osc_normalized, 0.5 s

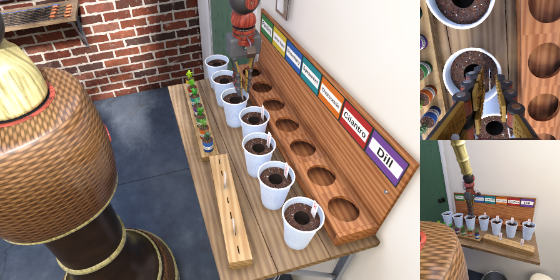R 640 -65 146, 0 0 -100, 95 -31 0, 16. Base. Camera 168 -741 722, 32 64 -70, 86 -50 -6

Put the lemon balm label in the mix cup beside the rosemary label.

[-0.014, -0.023, 0.265, -0.001, 0.004, 0.000, 0.76, 0.000, 0.000, 0.000]
